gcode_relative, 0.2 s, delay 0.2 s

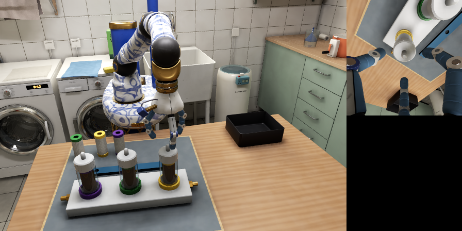R 624 135 1086, 0 -1 -100, -99 -14 0, 76, tips 0 -46 146, 40 23 146, -40 23 147. Base. Camera 1278 70 1507, -88 11 -47, 13 99 -2

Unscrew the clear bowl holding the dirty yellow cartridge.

G91 G1 X0.1 Y0.4 Z-1.5 A0.0 B0.0 C0.0 S74.9
M100 (thumb) 0.0 1.6 0.0
M100 (middle) 1.0 -0.5 0.0
